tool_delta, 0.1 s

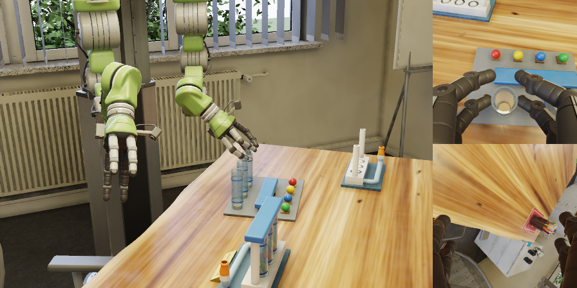R -213 416 972, 4 71 -71, 30 -68 -67, 126, tips 18 -74 147, 18 74 147, -18 74 147, -18 -74 147. L 88 521 1452, 71 68 -16, -21 0 -98, 21, tips 18 19 146, 18 -19 145, -18 -23 147, -18 23 147. Base. Camera 652, -1 33 95, 100 3 0

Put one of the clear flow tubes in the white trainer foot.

Rt500500500i500500500m500500500r500500500 L521498485500500500504t500502501i500497501m500503500r500497500
